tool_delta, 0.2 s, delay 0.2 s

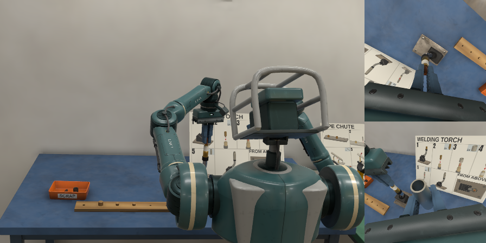R 296 470 1651, -51 54 67, 79 -1 61, 25. L 122 532 1645, 0 100 0, -91 0 -42, 8. Base. Camera 766, 1 27 96, 100 -5 0

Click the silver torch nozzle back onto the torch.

R500500500500500500475 L500501501499501588510 B500500500
